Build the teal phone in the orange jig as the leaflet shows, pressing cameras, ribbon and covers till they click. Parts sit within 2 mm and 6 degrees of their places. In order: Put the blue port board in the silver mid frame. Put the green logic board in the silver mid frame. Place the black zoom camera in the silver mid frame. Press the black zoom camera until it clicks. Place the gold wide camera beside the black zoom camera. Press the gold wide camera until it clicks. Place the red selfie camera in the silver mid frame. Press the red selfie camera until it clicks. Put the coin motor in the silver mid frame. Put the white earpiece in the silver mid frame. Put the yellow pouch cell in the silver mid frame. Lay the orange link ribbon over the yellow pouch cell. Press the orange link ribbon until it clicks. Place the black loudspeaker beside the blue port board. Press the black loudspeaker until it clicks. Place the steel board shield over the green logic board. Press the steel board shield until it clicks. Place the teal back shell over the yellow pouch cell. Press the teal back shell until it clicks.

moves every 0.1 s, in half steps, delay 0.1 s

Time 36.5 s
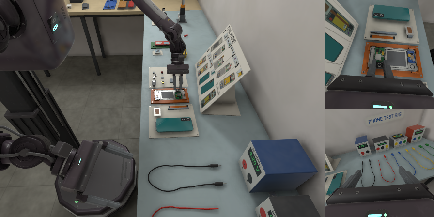C546 R479615301588546490485507401110e415525264 L522664442502579439400500496019e461559496

hold
hold
L498500500500500500504
hold
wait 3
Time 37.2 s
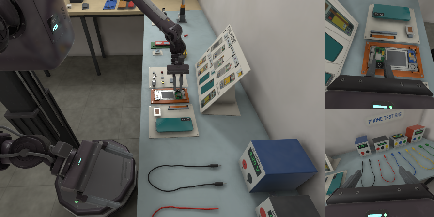C546 R479615301588546490485507401110e415525264 L523664442502579439400500496023e461559496

hold
L498494500
L496490501
L498488502
L498492502
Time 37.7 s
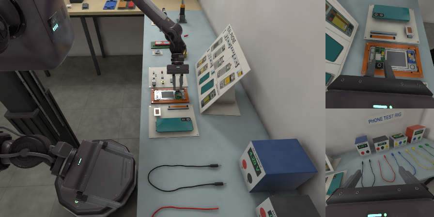C546 R479615301588546490485507401110e415525264 L522664442502579439400500496023e461559496

L498496502
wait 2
L498498500
hold
L498498500500500498477
hold
